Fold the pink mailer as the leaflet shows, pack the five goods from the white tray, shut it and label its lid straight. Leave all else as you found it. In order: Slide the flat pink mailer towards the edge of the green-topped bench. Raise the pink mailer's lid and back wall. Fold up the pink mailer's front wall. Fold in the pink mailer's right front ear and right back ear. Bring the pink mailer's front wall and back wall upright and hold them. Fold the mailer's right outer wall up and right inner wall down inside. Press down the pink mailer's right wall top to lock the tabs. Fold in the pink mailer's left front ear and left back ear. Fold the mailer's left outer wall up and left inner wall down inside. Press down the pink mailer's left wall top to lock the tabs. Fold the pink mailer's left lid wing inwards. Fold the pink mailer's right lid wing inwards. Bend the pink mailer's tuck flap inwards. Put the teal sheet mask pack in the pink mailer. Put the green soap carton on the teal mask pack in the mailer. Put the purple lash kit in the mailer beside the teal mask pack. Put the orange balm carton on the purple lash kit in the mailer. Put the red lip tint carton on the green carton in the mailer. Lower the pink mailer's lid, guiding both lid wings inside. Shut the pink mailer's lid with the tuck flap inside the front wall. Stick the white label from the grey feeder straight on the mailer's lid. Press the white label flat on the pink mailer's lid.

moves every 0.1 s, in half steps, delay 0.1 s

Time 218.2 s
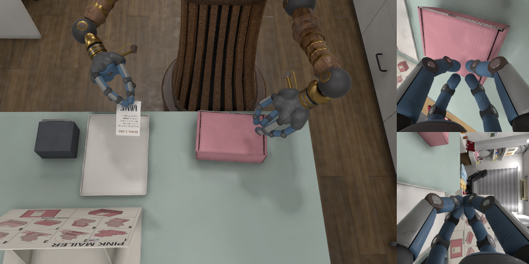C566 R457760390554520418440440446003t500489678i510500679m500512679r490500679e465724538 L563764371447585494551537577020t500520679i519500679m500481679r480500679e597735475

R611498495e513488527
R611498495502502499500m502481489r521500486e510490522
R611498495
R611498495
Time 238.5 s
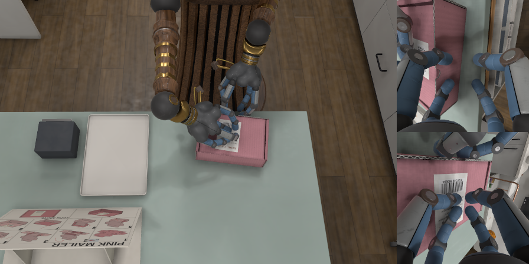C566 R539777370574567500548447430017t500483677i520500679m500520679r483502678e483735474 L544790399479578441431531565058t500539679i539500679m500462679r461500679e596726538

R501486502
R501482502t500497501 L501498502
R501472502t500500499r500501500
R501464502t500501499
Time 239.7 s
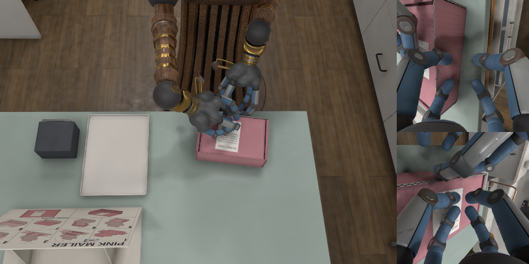C566 R540775379574567502549448430020t500480679i520500679m500520679r479500679e481736481 L544790399479578441431531565058t500539679i539500679m500462679r461500679e596726538

R500514500
hold
hold
R501498502
R501492502t500497502r497498502
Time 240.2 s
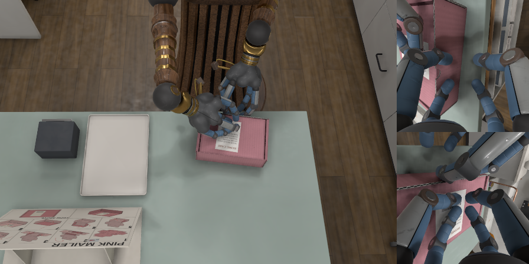C566 R540777378574567502549447430017t500482678i520500679m500520679r482501678e481736481 L544790399479578441431531565058t500539679i539500679m500462679r461500679e596726538

R501486502t500497502r497498502
R501480502t500499500
R501468502r500500499
R501460502t500501499
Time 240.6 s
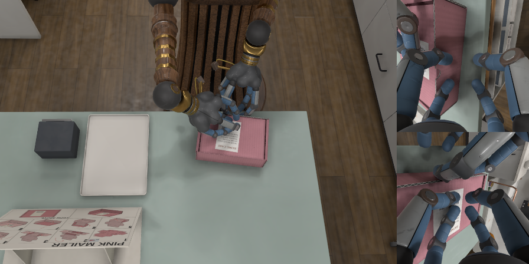C566 R540774378574567502549448430020t500479680i520500679m500520679r480499680e481736481 L544790399479578441431531565058t500539679i539500679m500462679r461500679e596726538

R501472502
hold
hold
hold
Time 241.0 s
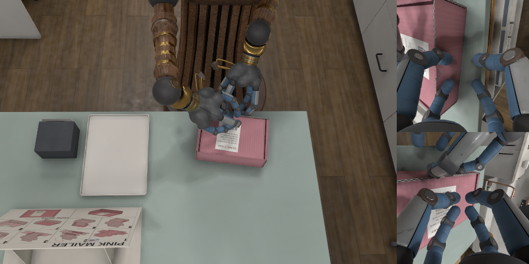C566 R540769378574567502549448430020t500480679i520500679m500520679r480500678e481736480 L544790399479578441431531565058t500539679i539500679m500462679r461500679e596726538

R482470504500504500500t500494500i506500500m500506500r494500500 L510480522499506498500t500501500i501500500m500499500r499500500
R460446508501510502500t500488500i512500500m500512500r489500500 L524460540500514496500
R433452513501516506500t500484500i516500500m500517500r484500500 L535450532498522492500
R414470515502520508500t500485500i516500500m500516500r484500500 L545450509498528487500m500499500
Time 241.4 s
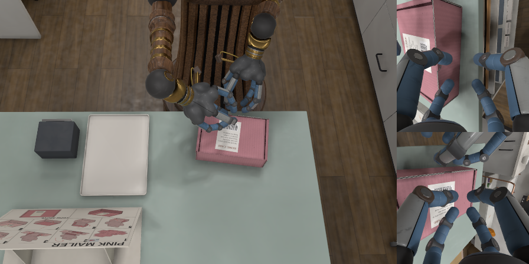C566 R531761379572569496545449427040t500469679i529500678m500529679r471500678e479736483 L549783404476578442438533571059t500540679i540500679m500461679r460500679e601724543

R405480515501522506500 L547450497500530487500
R404482513501522506500 L548448494500532487500
R407482514502520508500 L550450493500532487500
R412482516502520508500t500497500i503500500m500503500r497500500 L554452492499532489500t500503500i503500500m500497500r498500500
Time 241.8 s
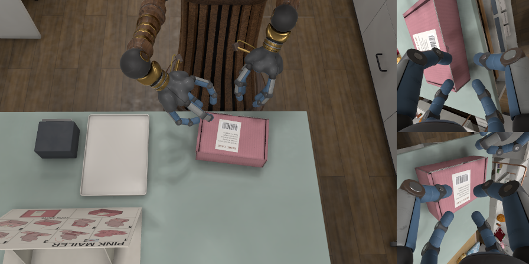C566 R512757381568572486536451420059t500460679i540500678m500539679r461500678e476736489 L558774404471580448458538582060t500540679i540500679m500460679r460500679e607725541

R424484512501518506500t500495500i505500500m500505500r495500500 L563454487500534491500t500505500i505500500m500495500r495500500
R439484512502516504500 L573458480499534494500
R447486510502514504500 L578462473499534498500
R455488508502512504500 L581462470500536500500
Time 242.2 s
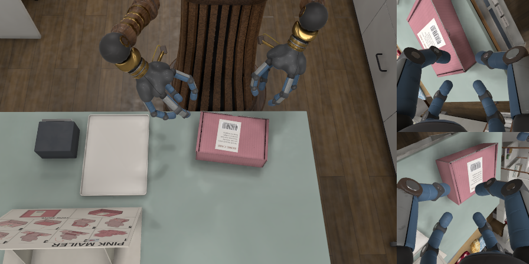C566 R496754384563575478527453416068t500456679i544500678m500544679r456500678e475736494 L572764401464582455482541589069t500544679i544500679m500456679r456500679e612727534

R456488506501512502500 L584464471502536499500
R455488508501510502500 L584464471502534499500
R456486510501510502500 L581464470500534500500
R457486508501512502500 L575466472500534500500
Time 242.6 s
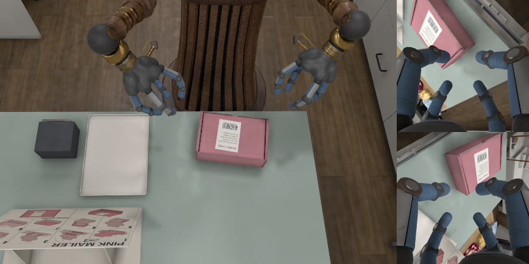C566 R486751385559576474520454413069t500455679i545500678m500544679r455500678e474736495 L589756394453582466506541591070t500545679i545500679m500455679r455500679e612732519

R474492506 L548478484502522499500
hold
L503498501
hold
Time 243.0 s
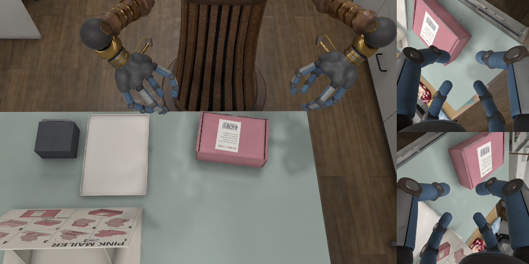C566 R482750385558577472517455412069t500455679i545500678m500544679r455500678e474736496 L597753391449582473518541590070t500545679i545500679m500455679r455500679e609735504

hold
hold
hold
hold
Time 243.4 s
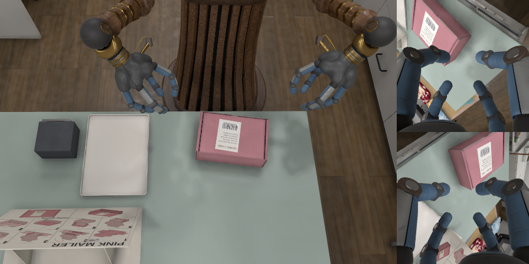C566 R482750385558577472517455412069t500455679i545500678m500544679r455500678e474736496 L597753392449582473518540590070t500545679i545500679m500455679r455500679e609735504

hold
hold
hold
hold
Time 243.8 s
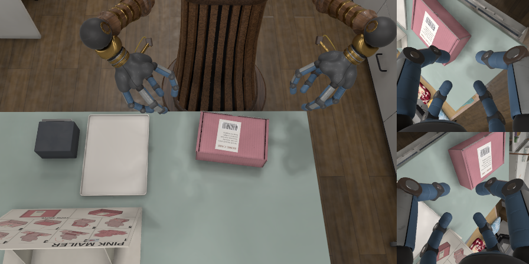C566 R482750385558577472517455412069t500455679i545500678m500544679r455500678e474736496 L597753392449582473518540590070t500545679i545500679m500455679r455500679e609735504

hold
hold
hold
hold
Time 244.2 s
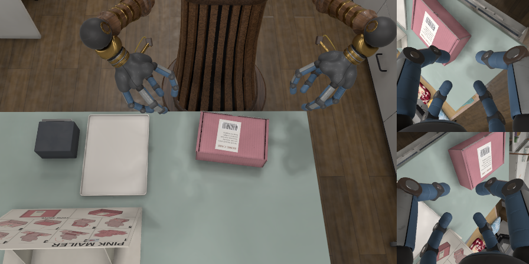C566 R482750385558577472517455412069t500455679i545500678m500544679r455500678e474736496 L597753392449582473518540590070t500545679i545500679m500455679r455500679e609735504

done
